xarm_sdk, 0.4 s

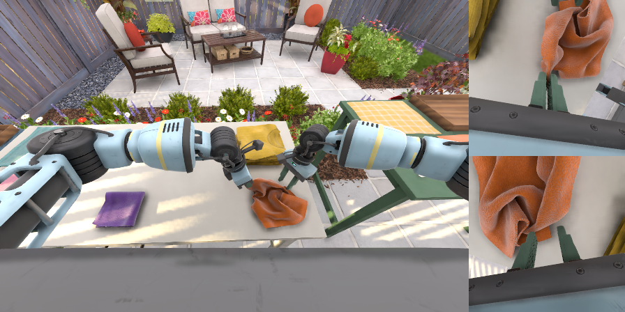R 458 -194 827, -18 21 -96, 85 52 -5, 33. L 432 -48 873, 0 -36 -93, -96 -26 10, 5. Base. Head 0 52. Camera 161 0 1362, 62 0 -78, 0 -100 0
right.set_servo_cartesian([458.1, -194.1, 826.9, -176.9, -15.8, 120.3])
right.set_gripper_position(258)
left.set_servo_cartesian([431.8, -47.8, 872.5, 173.7, -20.0, -72.7])
left.set_gripper_position(37)
base.move(0.0, 0.0, 0.0)
head.move(-0.1, 51.5)

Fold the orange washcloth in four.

right.set_servo_cartesian([458.6, -193.8, 817.4, -177.0, -15.8, 120.7])
left.set_servo_cartesian([431.7, -47.9, 872.5, 173.7, -20.1, -72.8])
left.set_gripper_position(34)
head.move(0.1, 51.5)
